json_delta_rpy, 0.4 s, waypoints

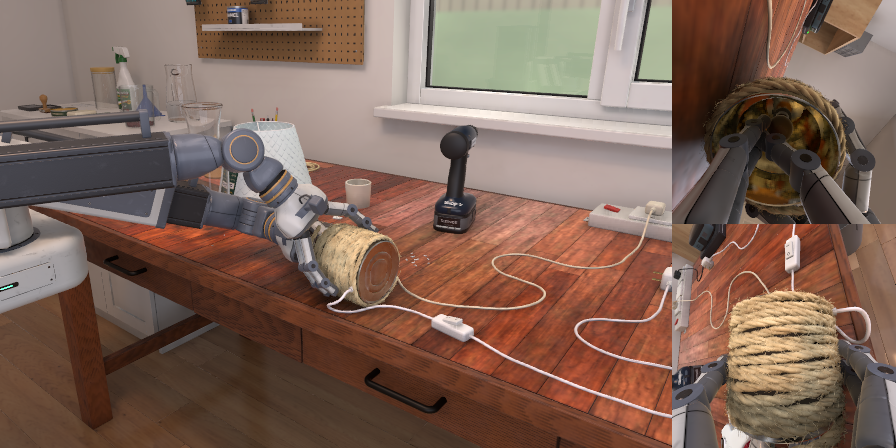R 506 535 71, 50 46 -73, -6 -82 -56, 110, tips 0 -64 146, 12 63 147, -12 64 148. L 489 546 65, 99 -8 -6, 8 35 93, 0, tips 0 -24 139, 12 -23 156, -12 -23 156. Camera 1012 -130 422, -59 74 -33, 78 62 0

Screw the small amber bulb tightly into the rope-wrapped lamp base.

{"right": {"position": {"x": -0.1, "y": -0.5, "z": -1.4}, "rotation": {"roll": -0.2, "pitch": 0.1, "yaw": 0.0}, "grip": 0.75, "thumb": {"thumb_x": 0.0, "thumb_y": 25.8, "thumb_z": 1.7}, "index": {"index_x": 0.0, "index_y": -16.0, "index_z": 2.2}, "middle": {"middle_x": 0.0, "middle_y": -19.0, "middle_z": 2.8}}, "left": {"position": {"x": 1.4, "y": -6.2, "z": 4.7}, "rotation": {"roll": 46.4, "pitch": -2.7, "yaw": -3.8}, "thumb": {"thumb_x": 0.0, "thumb_y": -8.5, "thumb_z": -7.4}, "index": {"index_x": 0.0, "index_y": 12.5, "index_z": -2.7}, "middle": {"middle_x": 0.0, "middle_y": 9.7, "middle_z": -1.4}}}
